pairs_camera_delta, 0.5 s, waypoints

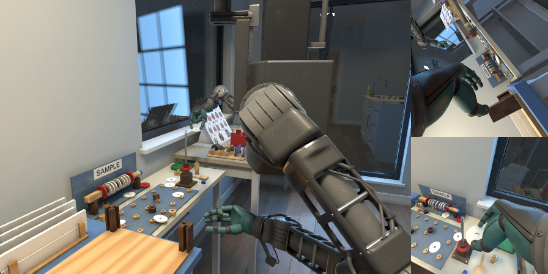R -47 -53 1445, -16 97 -19, -93 -8 36, 23, tips 15 21 124, 15 73 125, 7 45 63, -10 43 55. L 11 256 821, -100 4 -7, 8 22 -97, 45, tips 15 -17 124, 24 -77 126, 7 -77 125, -10 -40 66. Base. Camera 557, 0 -98 -22

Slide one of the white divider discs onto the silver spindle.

R: position x=-37 y=-19 z=-8 rotation rx=+0.2 ry=+1.8 rz=+0.3 grip=-15 thumb thumb_x=+1 thumb_y=+8 thumb_z=-1 index index_x=+2 index_y=-7 index_z=-1 middle middle_x=+0 middle_y=+0 middle_z=+1 ring ring_x=+0 ring_y=+0 ring_z=+1 | L: position x=+0 y=+0 z=+0 rotation rx=+0.0 ry=-0.1 rz=+0.0 grip=-1 thumb thumb_x=+0 thumb_y=+0 thumb_z=+0 index index_x=+0 index_y=+0 index_z=+0 middle middle_x=+0 middle_y=+0 middle_z=+0 ring ring_x=+0 ring_y=+0 ring_z=+0 | base forward=+0 left=+0 turn_left=+0.0
